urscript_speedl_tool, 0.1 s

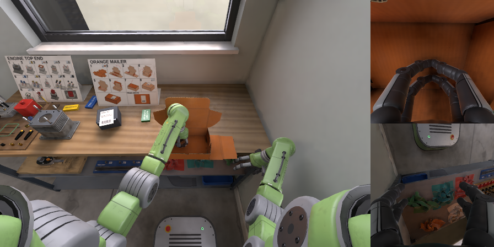R 330 777 298, -37 93 1, -93 -37 6, 110, tips 18 -63 147, 18 63 147, -18 63 146, -18 -63 146. L -30 701 411, 0 100 2, -100 0 3, 0, tips 19 3 145, 18 -6 145, -18 -5 145, -18 4 145. Base. Head 0 52. Camera 1567, 0 79 62, 100 0 0

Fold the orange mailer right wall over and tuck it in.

speedl(in_tool([-0.015, -0.006, 0.003, 0.00, 0.00, 0.00]), a=5) # right
rq_move(31) # right
set_thumb([0.000, 0.000, 0.000]) # right
set_index([0.000, 0.000, 0.000]) # right
set_middle([0.000, 0.000, 0.000]) # right
set_ring([0.000, 0.000, 0.000]) # right
speedl(in_tool([0.000, 0.000, 0.000, 0.00, 0.00, 0.00]), a=5) # left
rq_move(254) # left
set_thumb([-0.009, 0.006, 0.009]) # left
set_index([0.000, 0.000, 0.000]) # left
set_middle([0.000, -0.002, 0.011]) # left
set_ring([0.000, 0.000, 0.000]) # left
set_base([0.000, 0.000, 0.00])
set_head([0.00, 0.00])
